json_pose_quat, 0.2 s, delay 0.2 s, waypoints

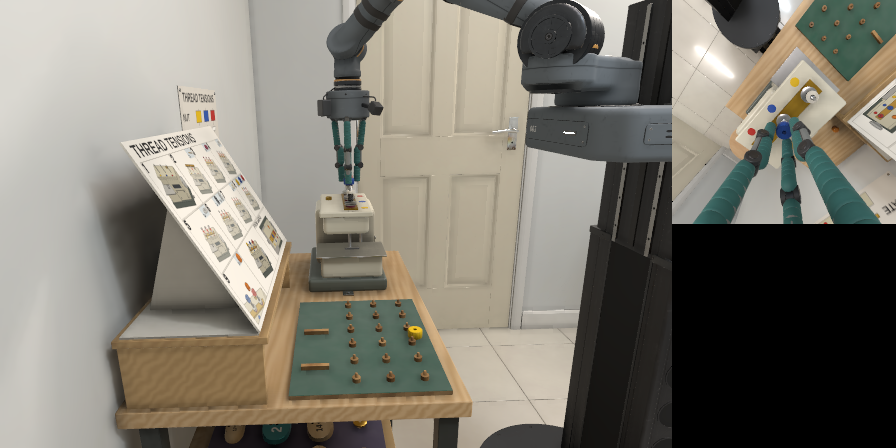R 510 -210 245, 0 0 -100, 11 99 0, 27. Base. Camera 561 832 413, -2 -96 -26, -100 2 -2
{"arm": {"position": [0.510, -0.210, 0.245], "rotation": [0.001, -0.055, -0.998, -0.002], "gripper": 0.027}, "base": [0.000, 0.000, 0.000]}

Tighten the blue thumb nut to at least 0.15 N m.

{"arm": {"position": [0.509, -0.212, 0.245], "rotation": [0.001, 0.381, -0.925, -0.004], "gripper": 0.032}}
